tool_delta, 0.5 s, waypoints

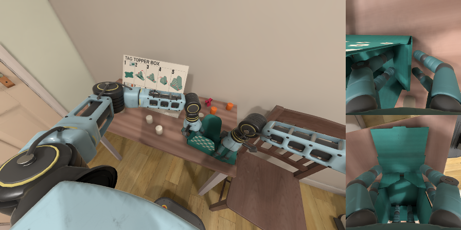R 236 531 254, -15 99 9, -51 0 -86, 66, tips 19 -45 133, 19 37 134, -19 49 133, -19 -56 134. L 107 536 332, 14 99 -8, -85 16 51, 33, tips 19 25 131, 19 -24 131, -19 -24 131, -19 25 131. Base. Head 27 48. Camera 567, 0 74 67, 100 0 0

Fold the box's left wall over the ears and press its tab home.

R500500501500500500524t500492498i500516497m500507496r500503495 L500500500500500500499t500500500i500500500m500500500r500499500 B500500500
